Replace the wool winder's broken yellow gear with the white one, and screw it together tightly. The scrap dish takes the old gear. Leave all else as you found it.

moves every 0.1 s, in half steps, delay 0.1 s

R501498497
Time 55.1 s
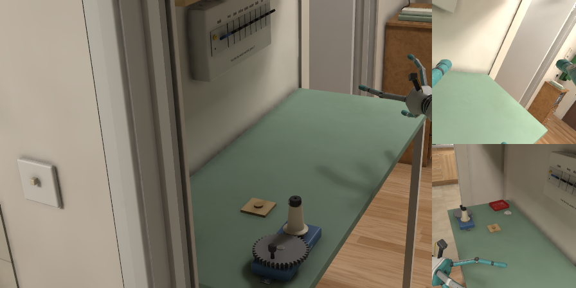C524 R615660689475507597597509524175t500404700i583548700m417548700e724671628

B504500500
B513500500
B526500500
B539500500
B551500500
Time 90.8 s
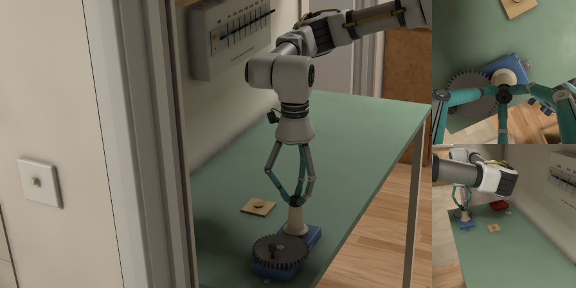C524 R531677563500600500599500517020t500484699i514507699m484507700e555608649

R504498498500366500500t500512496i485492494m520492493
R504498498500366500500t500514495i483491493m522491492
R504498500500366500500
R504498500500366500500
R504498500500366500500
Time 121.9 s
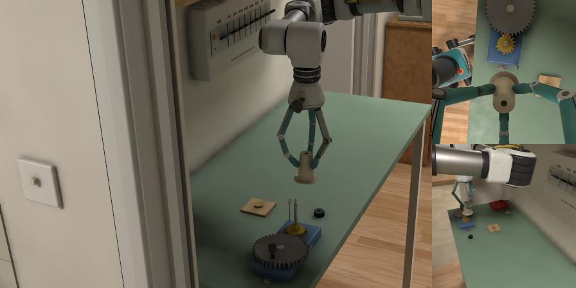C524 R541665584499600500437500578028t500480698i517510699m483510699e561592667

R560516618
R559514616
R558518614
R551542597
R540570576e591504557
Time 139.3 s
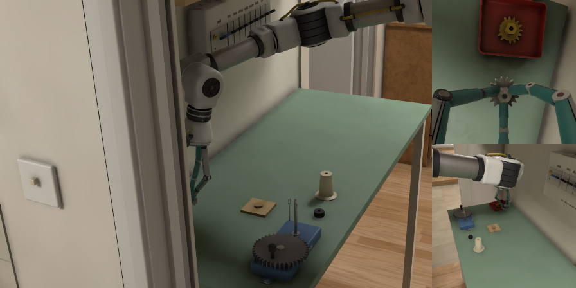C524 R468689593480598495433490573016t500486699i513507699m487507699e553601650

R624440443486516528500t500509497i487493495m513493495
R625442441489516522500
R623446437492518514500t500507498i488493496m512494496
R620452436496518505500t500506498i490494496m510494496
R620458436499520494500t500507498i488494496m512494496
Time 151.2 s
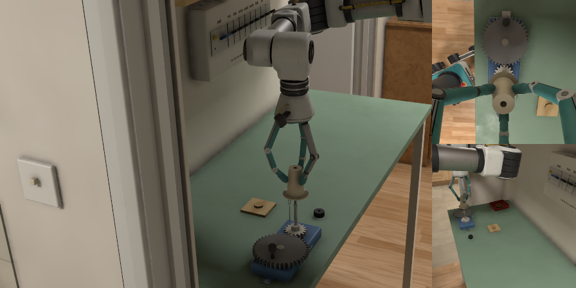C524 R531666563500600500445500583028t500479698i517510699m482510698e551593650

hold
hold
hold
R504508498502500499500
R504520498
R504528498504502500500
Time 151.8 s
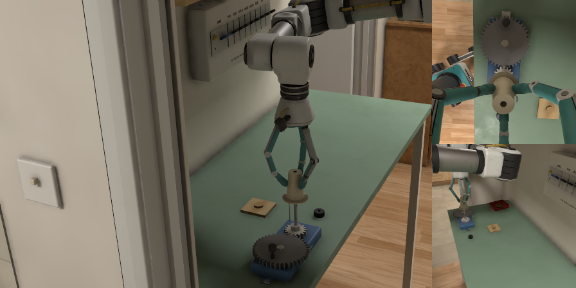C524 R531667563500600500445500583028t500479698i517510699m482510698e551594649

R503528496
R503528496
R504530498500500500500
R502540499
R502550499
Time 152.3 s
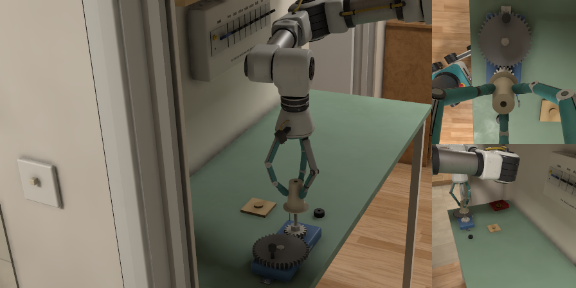C524 R531674563500600502445499584028t500479698i517510699m482510698e551597648

R502554499
R503546496
R504528498
hold
Ri484492494
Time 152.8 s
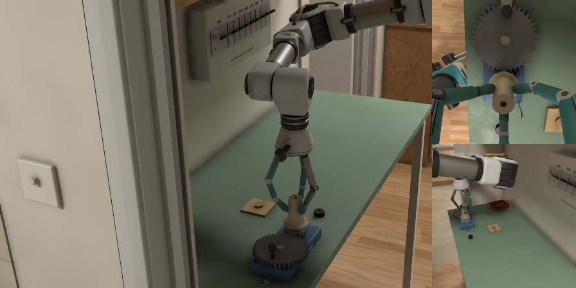C524 R531684563500600502445499584028t500479698i517510699m482510698e552602647

hold
hold
R502500499
R502506499
R502510499
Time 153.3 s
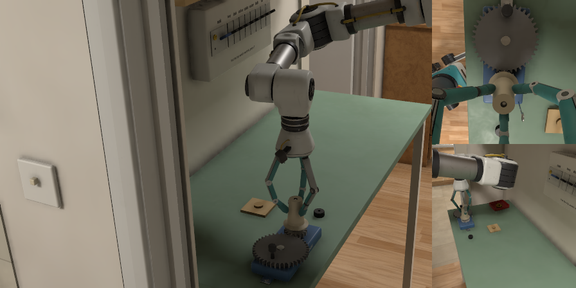C524 R531684563500600502445499584028t500479698i517510699m482510698e552602648

R501512497
R502514499
R502518499
R502498499
Rt500511497i485490495m517491494
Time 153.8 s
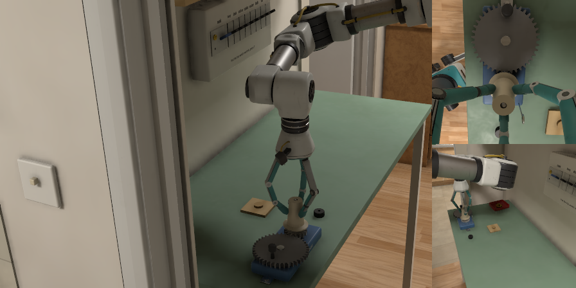C524 R531685563500600501445499584028t500480698i516511698m482510698e553603647

hold
hold
hold
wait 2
R502502499500498500500
R502502499500492500500
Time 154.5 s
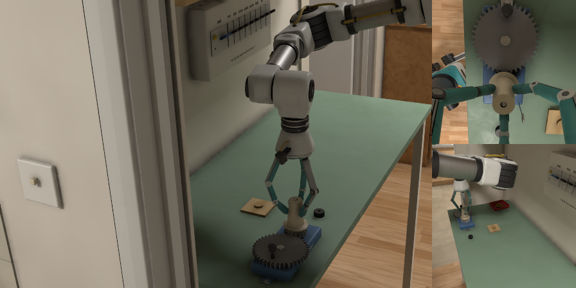C524 R531685563500600501445499584028t500479698i517510698m482511698e552603647

R502502499500484500500
R504500498500480500500
R504498498500478500500
R504498498500478500500
R501498497500478500500
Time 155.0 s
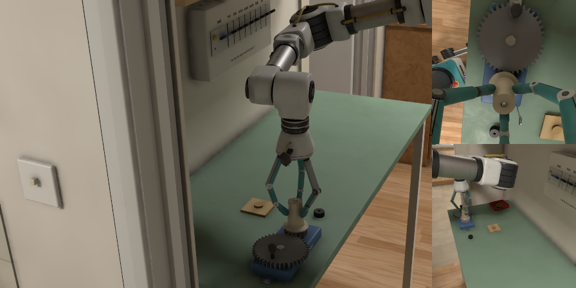C524 R531686563500600501435499576028t500480698i517510698m483511698e553603648

R501498497500484500500
hold
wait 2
R504498498
R504502498
R504508498t500510498m517489494
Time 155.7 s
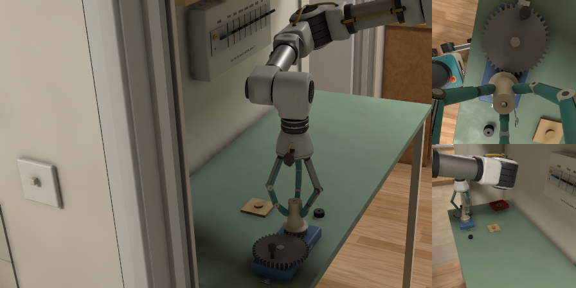C524 R531686563500600501429499570028t500480698i517510698m483511698e552602648

R502512499
R502512499
Rt500511497i483492495m516490494
hold
hold
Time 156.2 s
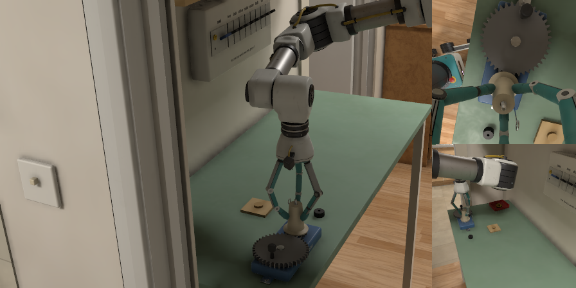C524 R531688563500600501429499570028t500479699i517510698m483510698e553603648

Rt500506499i492496498m508495498
Rt500499500i500499500m501500500
R503498496i501500500m499500500
R503492496t500498500i501501500m499501500
R503470496t500498500i501501500m498501500
R502442499501498502500t500497500i502501500m498501500
R507416508501494502500i503501500m497501500
R514408517500488500500t500498500i504502500m497502500
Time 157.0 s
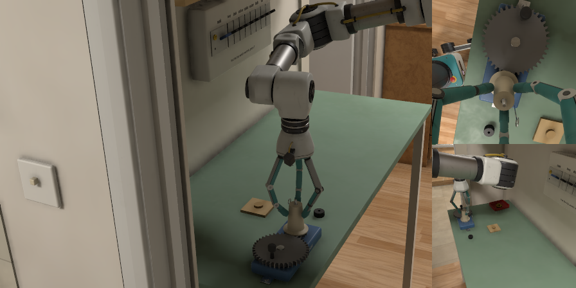C524 R531684563500600501429499570035t500475699i520512699m480512699e552601648

R525430537500476500500t500498500m497502500
R535464551499464498500
R541494562501458497500i501501500
R543508565501456497500t500499501
R542514564502456499500
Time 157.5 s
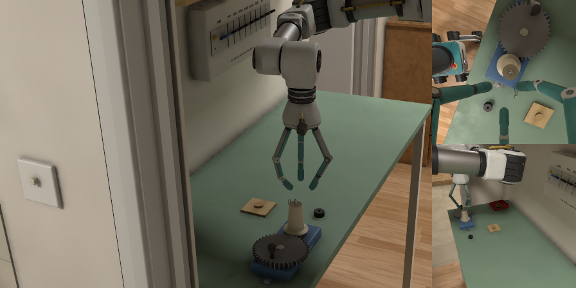C524 R536672571499600501417499556042t500473699i524514699m476514699e555594657

R542516564500454500500
R542516564499454498500
R542520564499456498500
R540540560499458498500
R535564551500464500500
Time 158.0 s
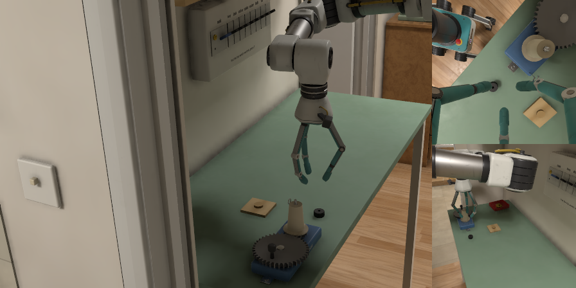C524 R545675585500600500403500525043t500472700i524514699m476514699e564594671

R525590532500476500500
R513604516
R504594503
R501574497
R501540497
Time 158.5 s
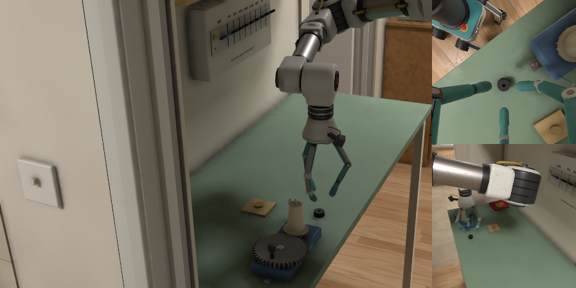C524 R550694593500600500400500508043t500472700i524514699m476514699e571602676

R504518498
hold
hold
hold
R500514500
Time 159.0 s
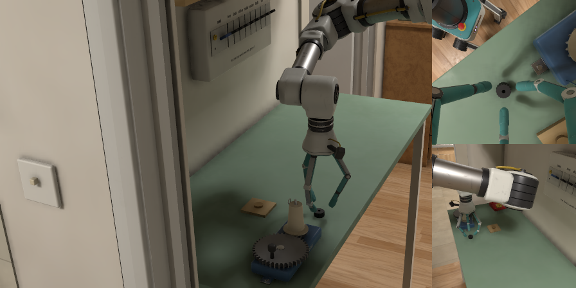C524 R549699593500600500400500509043t500472700i524514699m476514699e571604676

R501528502
R501536502
R503530501
R502518499
hold
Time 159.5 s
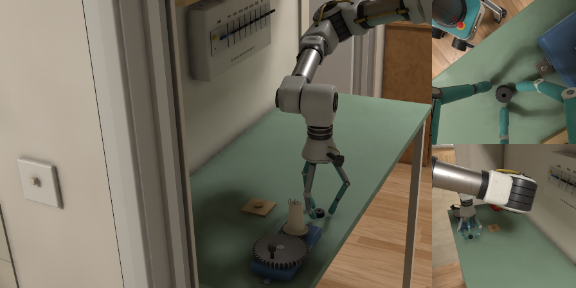C524 R549705593500600500400500509043t500472700i524514699m476514699e572606675

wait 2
Rt500503500i498499501m501499501
Rt500509500i493496501m506496501
Rt500513500i490494500m510494500
Rt500511500i490494500m511494500
Rt500504498i494496498m506497498
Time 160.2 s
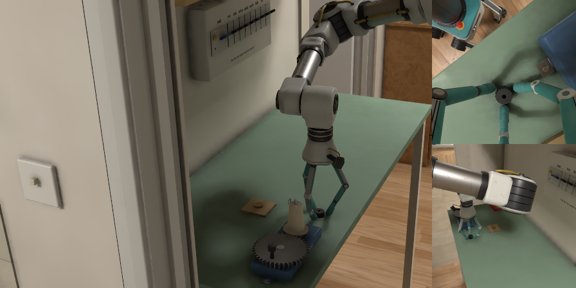C524 R549705593500600500400500509028t500480700i518511700m481511700e572607675

Rt500508497i489493496m511494496
Rt500513495i482490493m517490493
Rt500514496i482491493
hold
Rt500512496m517490493
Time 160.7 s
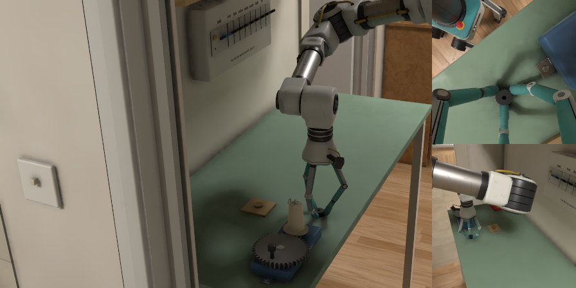C524 R549706593500600500400500509020t500485699i514508699m485509699e572607675

hold
hold
R500470496500494500500
R497440490500486500500e491466505
R488410475500472500500
